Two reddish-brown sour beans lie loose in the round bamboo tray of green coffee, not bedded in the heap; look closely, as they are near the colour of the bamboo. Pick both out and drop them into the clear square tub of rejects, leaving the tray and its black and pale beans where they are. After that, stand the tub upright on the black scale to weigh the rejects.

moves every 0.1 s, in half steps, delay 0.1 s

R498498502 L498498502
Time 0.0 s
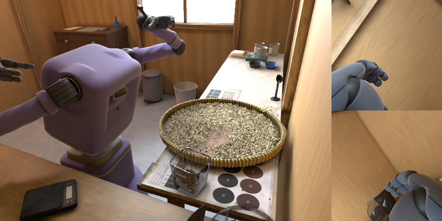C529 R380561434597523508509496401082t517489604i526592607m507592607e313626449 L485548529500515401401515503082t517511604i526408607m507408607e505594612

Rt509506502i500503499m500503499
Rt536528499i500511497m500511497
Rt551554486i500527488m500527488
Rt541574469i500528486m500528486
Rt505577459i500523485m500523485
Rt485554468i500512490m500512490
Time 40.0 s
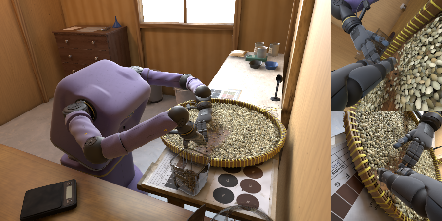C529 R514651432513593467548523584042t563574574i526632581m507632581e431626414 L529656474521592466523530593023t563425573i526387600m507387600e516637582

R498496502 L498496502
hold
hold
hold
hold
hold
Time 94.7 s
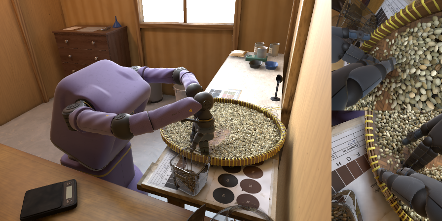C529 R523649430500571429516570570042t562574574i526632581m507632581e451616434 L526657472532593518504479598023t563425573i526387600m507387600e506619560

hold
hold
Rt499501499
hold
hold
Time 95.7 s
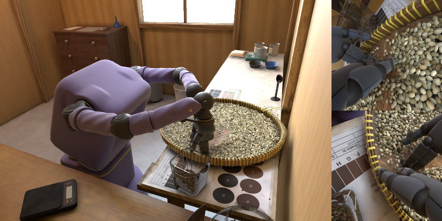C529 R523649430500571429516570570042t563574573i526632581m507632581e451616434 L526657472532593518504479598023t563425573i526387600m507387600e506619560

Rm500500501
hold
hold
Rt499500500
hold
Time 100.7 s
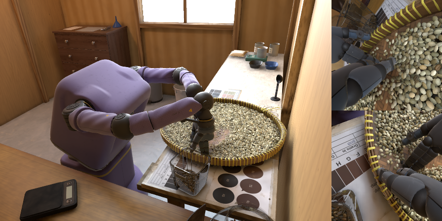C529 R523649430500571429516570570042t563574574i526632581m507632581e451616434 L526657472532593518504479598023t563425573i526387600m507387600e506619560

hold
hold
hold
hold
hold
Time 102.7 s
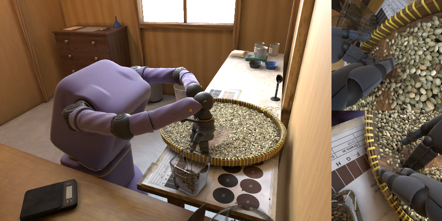C529 R523649430500571429516570570042t562575574i526632581m507632581e451616434 L526657472532593518504479598023t563425573i526387600m507387600e506619560

hold
hold
Rt499501500
Rm500499502
Rt498501500
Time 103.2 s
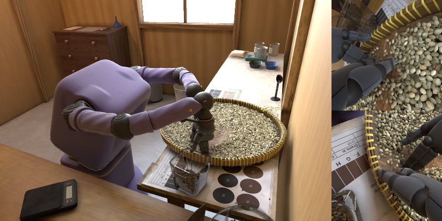C529 R523649430500571429516570570042t562575574i526632581m507632581e451616434 L526657472532593518504479598023t563425573i526387600m507387600e506619560

hold
hold
Rt499500500
hold
Rm500499501
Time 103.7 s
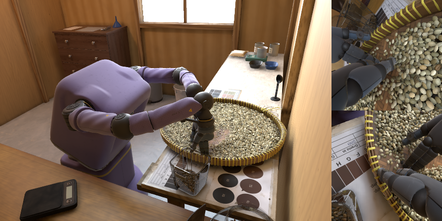C529 R523649430500571429516570570041t562575574i526632582m507632582e451616434 L526657472532593518504479598023t563425573i526387600m507387600e506619560

Rt499500500m500499500
hold
hold
hold
hold
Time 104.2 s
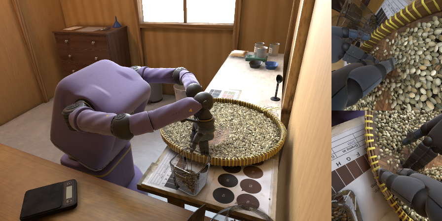C529 R523649430500571429516570570042t562574574i526632582m507632582e451616434 L526657472532593518504479598023t563425573i526387600m507387600e506619560

hold
Rt499501500
Rm500499500
Rt498502499
Rt499501500
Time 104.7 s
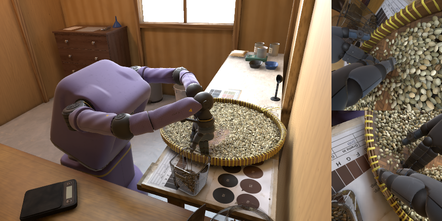C529 R523649430500571429516570570042t562574574i526632582m507632582e451616434 L526657472532593518504479598023t563425573i526387600m507387600e506619560

hold
Rt499501500
Rm500500499
hold
hold
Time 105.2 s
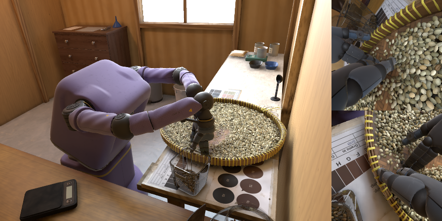C529 R523649430500571429516570570042t562575574i526632581m507632581e451616434 L526657472532593518504479598023t563425573i526387600m507387600e506619560

hold
hold
hold
Rm501500500
hold
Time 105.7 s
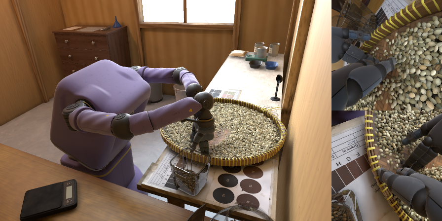C529 R523649430500571429516570570042t562575574i526632581m507632581e451616434 L526657472532593518504479598023t563425573i526387600m507387600e506619560

hold
hold
hold
hold
hold
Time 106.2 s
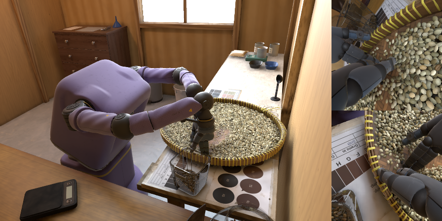C529 R523649430500571429516570570042t562575574i526632581m507632581e451616434 L526657472532593518504479598023t563425573i526387600m507387600e506619560

hold
Rm500499501
Rt500500499
hold
hold
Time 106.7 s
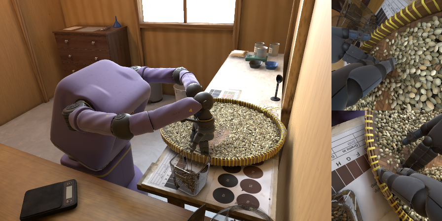C529 R523649430500571429516570570042t562575574i526632581m507632581e451616434 L526657472532593518504479598023t563425573i526387600m507387600e506619560

hold
Rt499501500
hold
hold
hold
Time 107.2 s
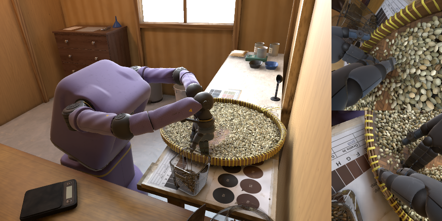C529 R523649430500571429516570570042t563574573i526632581m507632581e451616434 L526657472532593518504479598023t563425573i526387600m507387600e506619560

hold
hold
hold
hold
hold
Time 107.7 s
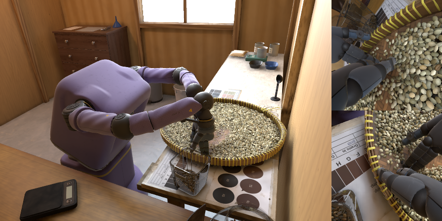C529 R523649430500571429516570570042t563574573i526632581m507632581e451616434 L526657472532593518504479598023t563425573i526387600m507387600e506619560

hold
hold
hold
R504498502498500502500t499501501 L498500502502502500500
R508496503499498506500 L500500502
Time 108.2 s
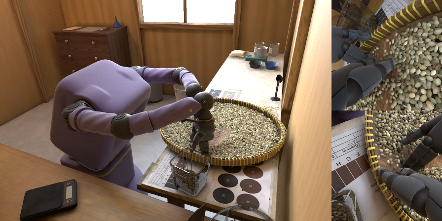C529 R523649430500571429516570570042t563574573i526632581m507632581e451616434 L526657472532593518504479598023t563425573i526387600m507387600e506619560

L500500502
R498498504 L498500500
Rt501500500
R498500504 L498500500
L498500500
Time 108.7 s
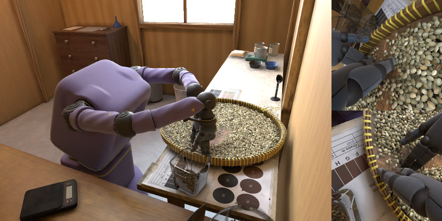C529 R524649431499571429513570570042t562575574i526632581m507632581e453616437 L527657472532593518505479598022t563425573i526387600m507387600e506619559

R498498504t501499500 L498500500
Rt500499500 L498500500i501500500
hold
R498494500504500500500 L498498502496500500500
R496494496510500499500 L498496504490500501500
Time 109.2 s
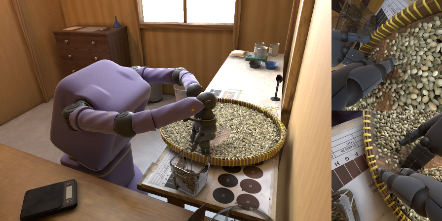C529 R524649431499571429513570570042t562574574i526632582m507632582e453616437 L527656471532593518505479598022t563425573i526387600m507387600e506619559

R495494491520500496500 L499496508480500502500
R493496487531500493500 L499496508470500503500
R493498489535502489500m500500499 L499494508463500505500
R491498489535504487500m500500499 L497494508463500505500e523528554
R491498489535504487500m500500499 L497494506463500505500
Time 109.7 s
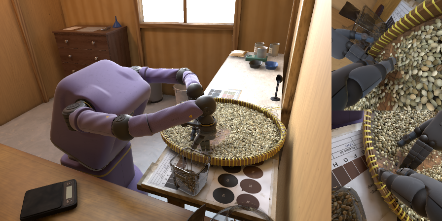C529 R523649429502585447517552584042t562574574i526632582m507632582e451617433 L527656472530595497505501600022t563425573i526387600m507387600e512624570

R491496491533502487500t500501500m500500501 L498494504463500505500
R490502495533504487500 L498496502465500505500
R490500499531506487500 L498496500468500503500
R490498499525506488500 L498494500474500504500
R494498501519504492500 L498496500480500502500
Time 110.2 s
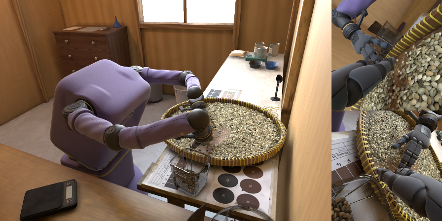C529 R522650427512596476525520595042t563574574i526632581m507632581e445623426 L527655471526590465505535594022t563425573i526387600m507387600e516633582

R494498503513502493500 L496496500488500501500
R494498503506502497500 L498496500494500501500
R496496504502502498500e500498500
R498496504 L498498502
hold
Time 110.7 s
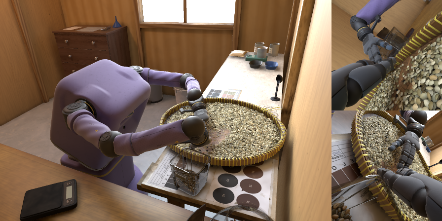C529 R521650427517598486528508596042t562575574i526632582m507632582e441625422 L526654470525586456504545589022t563425573i526387600m507387600e516637585

hold
hold
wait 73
R498494498492498501500 L502492502506500499500
R501490494484498504500 L504488504516500498500
R500488496475498508500 L501490506526500496500e496458476
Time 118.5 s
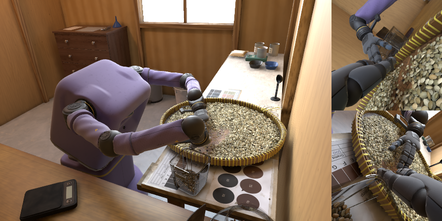C529 R521650427516597484528511595042t562575574i526632582m507632582e442625423 L527654470525587458504543590022t563425573i526387600m507387600e516636584

R502488500469496511500 L499496508533500495500e493454469
R504492504466494515500 L499498506535500495500
R505494509464494515500 L500500504535500495500
R505496513464496515500 L498500500537500495500
R505496514464498515500 L498500498537500495500
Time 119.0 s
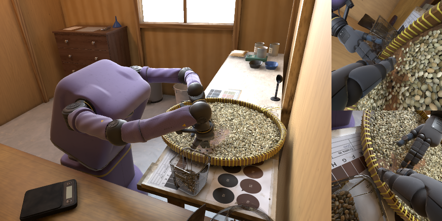C529 R523648426507590457521541589042t562575574i526632582m507632582e448618430 L527654472529595485505514599022t563425573i526387600m507387600e514625576

R504496516467498513500 L498500496535500495500
R502498518469498513500 L498498496533500495500
R500498518471498509500 L497498494528500497500
R501500516475500506500 L497500494522500498500
R499504512486500503500 L496502496512500497500
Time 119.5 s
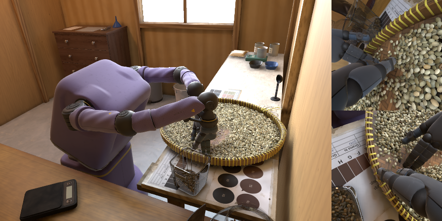C529 R524647429498573432513568572042t562575574i526632582m507632582e454615438 L527655471532593516506482598022t563425573i526387600m507387600e506618560

R497506508 L498504500504500498500
hold
hold
hold
Rm500500499
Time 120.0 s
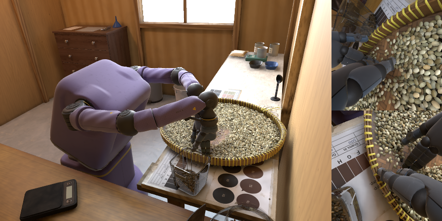C529 R524648430498568427512573568042t562575574i526632581m507632581e454615439 L527656471533592521505476597022t563425573i526387600m507387600e504618556

Li500499500
R496498500
R496498500498500500500
hold
Rm500499500 Li500500499
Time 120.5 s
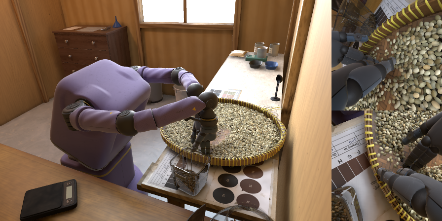C529 R524648430498568427512573568042t562575574i526633581m507633581e454616439 L527656471533592521505476597023t563425573i526386600m507386600e504618556

hold
hold
Rm500499501
hold
hold
